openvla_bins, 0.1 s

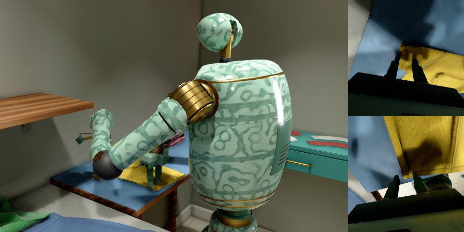R -73 241 1188, -4 97 25, 58 -18 80, 34. L -282 221 1271, -3 97 25, 17 -24 95, 32. Base. Camera 566, 4 -97 -25

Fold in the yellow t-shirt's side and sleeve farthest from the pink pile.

128 130 128 128 128 128 80 128 128 128 128 128 128 75 128 128 128
